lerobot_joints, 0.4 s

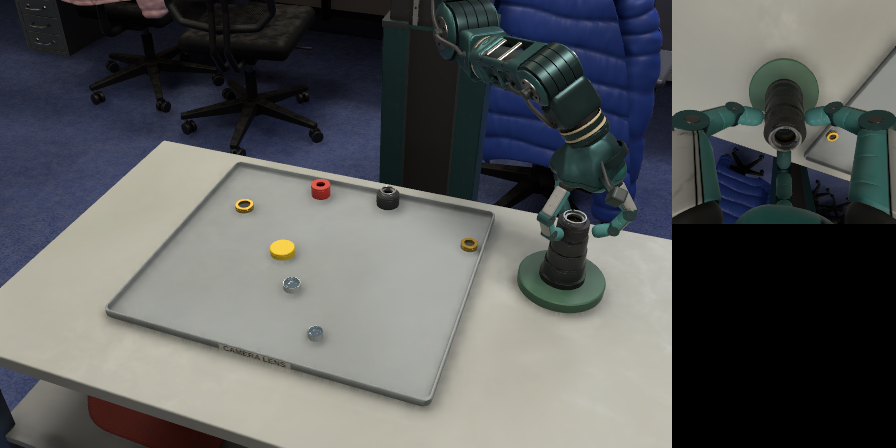R joints -35 30 76 30 -80 131, 463 337 108, 0 -1 -100, -7 -100 1, 52, tips 0 -34 139, 30 17 139, -30 17 139. Torso joints 822. Base. Camera 1368 308 755, -75 -28 -60, -34 94 -1
{"j1.pos": -35.4, "j2.pos": 30.4, "j3.pos": 75.9, "j4.pos": 29.8, "j5.pos": -80.2, "j6.pos": 131.1, "grip.pos": 35, "thumb_x.pos": 0.0, "thumb_y.pos": -34.3, "thumb_z.pos": 138.9, "index_x.pos": 29.8, "index_y.pos": 17.2, "index_z.pos": 138.6, "middle_x.pos": -29.6, "middle_y.pos": 17.1, "middle_z.pos": 139.0, "t1.pos": 821.8, "forward.pos": 0.0, "left.pos": 0.0, "turn_left.pos": 0.0}

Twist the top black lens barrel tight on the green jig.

{"j1.pos": -33.8, "j2.pos": 45.2, "j3.pos": 47.8, "j4.pos": 39.0, "j5.pos": -103.7, "j6.pos": 78.1, "grip.pos": 29, "thumb_x.pos": 0.0, "thumb_y.pos": -28.7, "thumb_z.pos": 136.9, "index_x.pos": 24.8, "index_y.pos": 14.2, "index_z.pos": 136.6, "middle_x.pos": -25.6, "middle_y.pos": 15.1, "middle_z.pos": 137.0, "t1.pos": 821.8, "forward.pos": 0.0, "left.pos": 0.0, "turn_left.pos": 0.0}
